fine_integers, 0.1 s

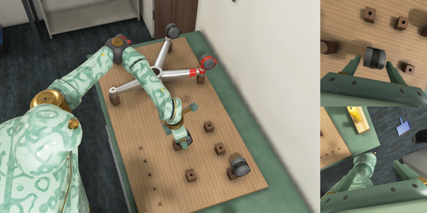R 332 -244 306, 0 0 -100, 0 -100 0, 110. L 514 231 84, 24 5 -97, 17 -99 -1, 73. Base. Camera 324 -441 1189, 10 60 -80, 99 -15 1
33224,-24381,30552,-31414,1,15,11000,51370,23147,8437,-30799,-2582,-3832,7331,0,0,0

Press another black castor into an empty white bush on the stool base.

33206,-24367,30556,-31415,0,8,11000,51628,23215,7383,-30800,-2575,-3862,7331,-5,3,2
